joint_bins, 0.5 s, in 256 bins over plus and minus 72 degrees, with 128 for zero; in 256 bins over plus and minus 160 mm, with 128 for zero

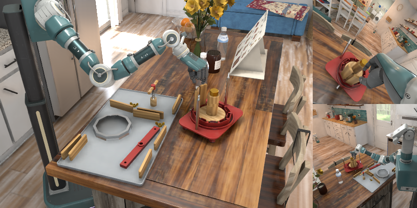R joints 35 41 0 83 15 -83 32, 616 -494 210, 9 -3 -100, 74 -66 9, 11, tips 15 28 125, 15 65 125, 6 44 74, -10 41 66, -21 39 60. Torso joints 885. Base. Camera 79 -1581 904, 25 79 -56, 95 -31 -2

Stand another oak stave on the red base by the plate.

104 133 147 152 140 119 128 29 128 128 128 128 128 128 128 128 128 128 128 128 128 128 128 129 128 128 128
